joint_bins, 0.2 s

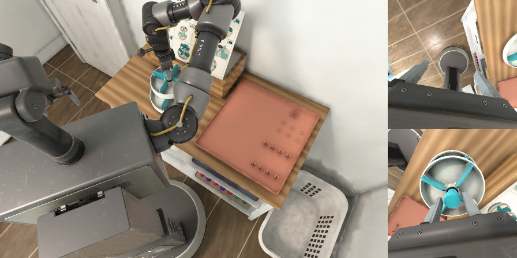R joints 121 43 -126 120 -68 13 -105, 458 -315 211, 0 0 -100, 100 -4 0, 48. L joints 122 19 -94 131 -74 27 -155, 371 110 312, 0 0 -100, 0 -100 0, 110. Torso joints 753. Base. Camera -242 -226 1003, 44 -11 -89, -35 -93 -6

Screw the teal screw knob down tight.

128 129 128 129 128 128 127 18 128 128 128 128 128 128 128 255 128 128 128 128
